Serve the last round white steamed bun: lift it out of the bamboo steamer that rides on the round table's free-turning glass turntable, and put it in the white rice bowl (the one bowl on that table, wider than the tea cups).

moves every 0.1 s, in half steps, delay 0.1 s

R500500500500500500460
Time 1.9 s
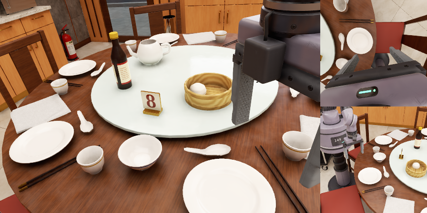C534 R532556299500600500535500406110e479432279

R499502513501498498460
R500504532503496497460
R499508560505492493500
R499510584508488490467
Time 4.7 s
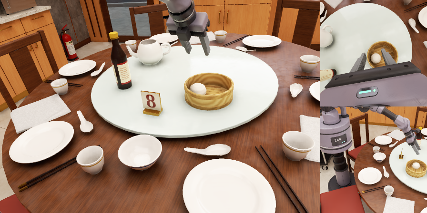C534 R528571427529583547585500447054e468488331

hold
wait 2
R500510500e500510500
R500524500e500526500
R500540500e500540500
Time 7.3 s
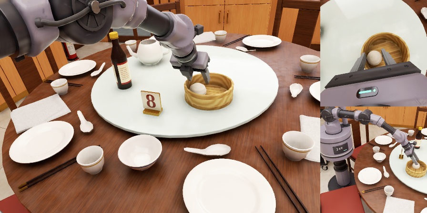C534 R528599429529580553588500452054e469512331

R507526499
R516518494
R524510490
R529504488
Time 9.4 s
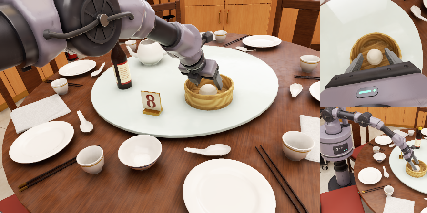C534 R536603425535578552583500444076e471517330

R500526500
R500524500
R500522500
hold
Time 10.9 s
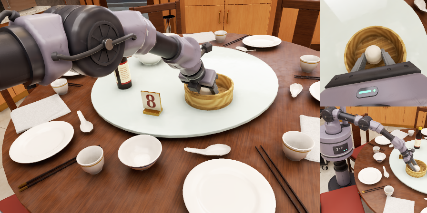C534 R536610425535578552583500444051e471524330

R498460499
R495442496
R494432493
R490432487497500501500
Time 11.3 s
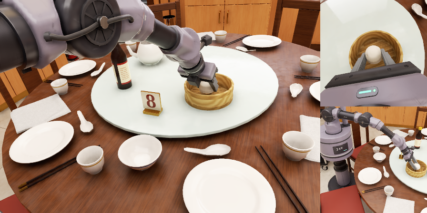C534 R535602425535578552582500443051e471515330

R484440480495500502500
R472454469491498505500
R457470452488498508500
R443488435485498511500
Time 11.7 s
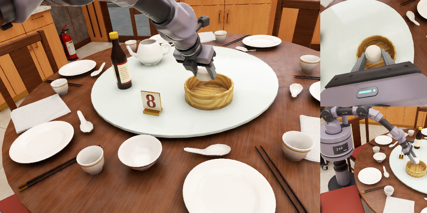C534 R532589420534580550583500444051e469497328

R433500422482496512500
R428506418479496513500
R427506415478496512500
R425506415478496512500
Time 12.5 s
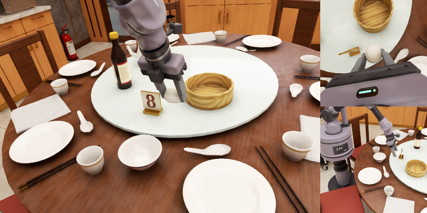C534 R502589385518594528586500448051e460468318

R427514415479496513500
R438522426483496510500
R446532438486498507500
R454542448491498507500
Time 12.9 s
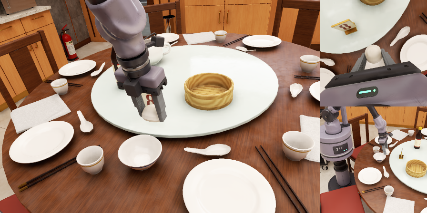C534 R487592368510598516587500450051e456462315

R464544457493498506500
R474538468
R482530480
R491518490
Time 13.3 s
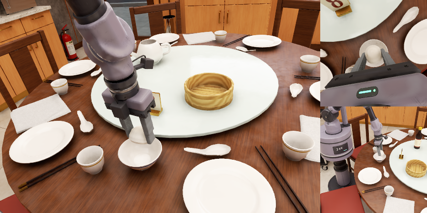C534 R479601358506599511587500451051e456463317

hold
hold
hold
hold
R500512500
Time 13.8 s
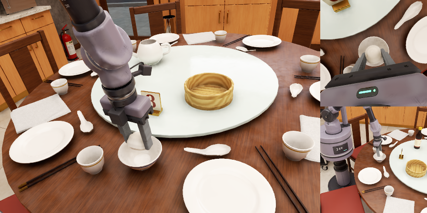C534 R478603357506599511587500451051e456464318

R498524499
R497530501
R497530501
R498528499
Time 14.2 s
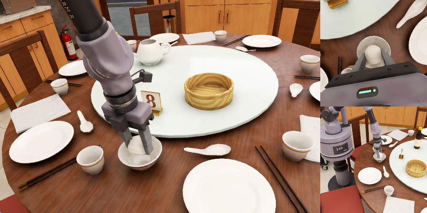C534 R477608357506599511587500451051e457468320

R498524499
R500514500
hold
hold
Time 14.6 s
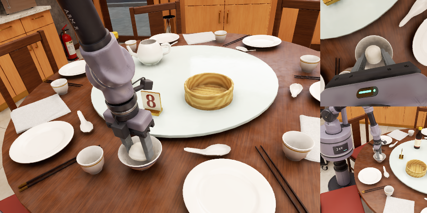C534 R477613357506599511587500451051e458472322

hold
R500500500500500500511
hold
hold
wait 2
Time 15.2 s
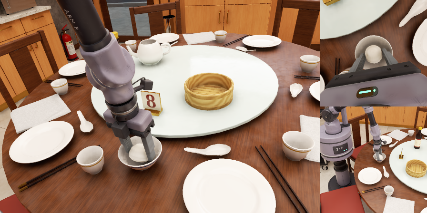C534 R477613357506599511587500451062e458472322

hold
R500492500
R500476500
R500462500500500500518
R500456500
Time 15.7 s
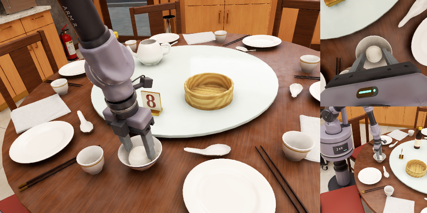C534 R477611357506599511587500451062e457470321

R500448500
R500436500
R498426499
R500424500
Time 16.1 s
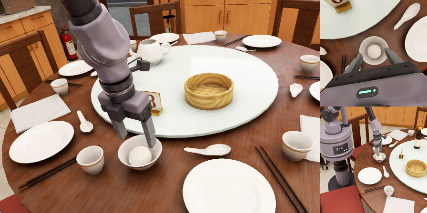C534 R477598357506599511587500451080e454461315

R500434500
R500452500
R500472500
hold
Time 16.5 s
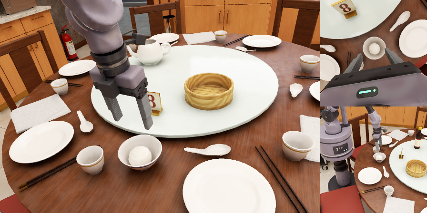C534 R477584357506599511587500451080e450452308

hold
hold
hold
hold
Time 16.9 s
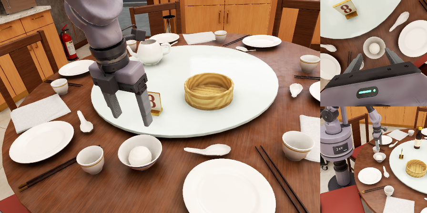C534 R477583357506599511587500451080e450452307

hold
hold
hold
hold
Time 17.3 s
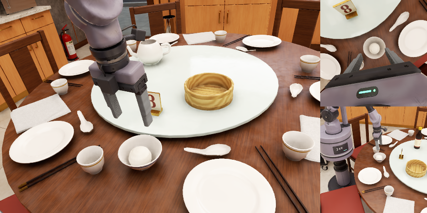C534 R477583357506599511587500451080e450452307

hold
hold
hold
hold
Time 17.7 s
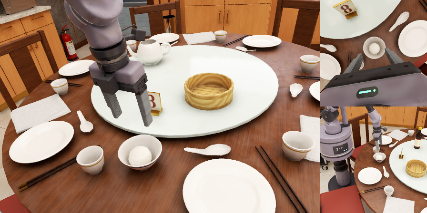C534 R477583357506599511587500451080e450452307

done
